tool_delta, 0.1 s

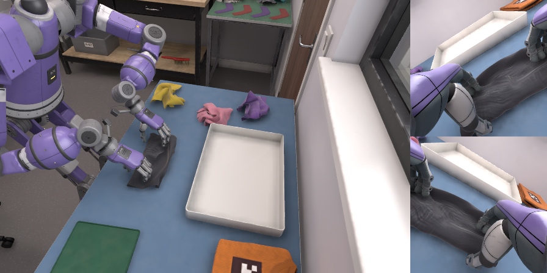R -215 736 582, 5 99 10, 97 -3 -24, 54, tips 15 12 124, 21 82 125, 4 82 125, -13 82 122. L -178 735 730, 1 99 -11, -97 4 23, 65, tips 15 -6 125, 21 -87 125, 4 -87 125, -13 -87 121. Base. Camera 762, 2 69 72, 100 -3 0

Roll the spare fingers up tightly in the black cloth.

R499500508500500500501t500500500i500500500m501500500r500500500 L499500508500500500501t500500500i500500500m500500500r500501500 B500500500
